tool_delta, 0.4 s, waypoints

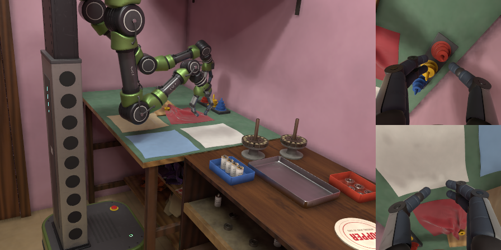R 99 557 1686, 0 100 0, -95 0 -32, 30, tips 0 -24 145, 12 23 146, -12 23 147. L 142 523 2122, 0 100 0, 53 0 85, 40, tips 0 29 145, 12 -28 146, -12 -28 146. Base. Camera 1445, 2 35 94, 100 -6 0

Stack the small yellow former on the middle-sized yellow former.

R500500500500500500499t500500500i500500500m500500500 L515346544500501517499t500500500i500500500m500500500 B500500500
